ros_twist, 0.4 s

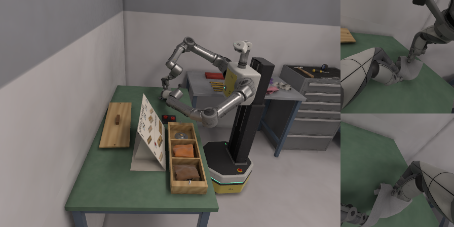R 633 -153 99, 0 -1 -100, 64 -77 1, 0, tips 17 39 135, 18 55 136, 7 49 68, -11 47 60. L 600 -54 85, -35 -74 -58, -91 42 0, 0, tips 17 -42 135, 18 -58 136, 7 -48 68, -11 -47 60. Base. Camera 828 1554 866, -13 -85 -51, -99 11 7

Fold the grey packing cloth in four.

right_twist: {linear: {x: -0.048, y: 0.056, z: -0.049}, angular: {x: 0.00, y: 0.00, z: 0.00}}
right_gripper: {position: 0.000}
right_thumb: {thumb_x: 0.000, thumb_y: 0.000, thumb_z: 0.000}
right_index: {index_x: 0.000, index_y: 0.000, index_z: 0.000}
right_middle: {middle_x: 0.000, middle_y: 0.000, middle_z: 0.000}
right_ring: {ring_x: 0.000, ring_y: 0.000, ring_z: 0.000}
left_twist: {linear: {x: -0.040, y: 0.049, z: -0.031}, angular: {x: 0.00, y: 0.00, z: 0.00}}
left_gripper: {position: 0.000}
left_thumb: {thumb_x: 0.000, thumb_y: 0.000, thumb_z: 0.002}
left_index: {index_x: 0.000, index_y: 0.000, index_z: 0.000}
left_middle: {middle_x: 0.000, middle_y: 0.000, middle_z: 0.000}
left_ring: {ring_x: 0.000, ring_y: 0.000, ring_z: 0.000}
cmd_vel: {linear: {x: 0.000, y: 0.000}, angular: {z: 0.000}}
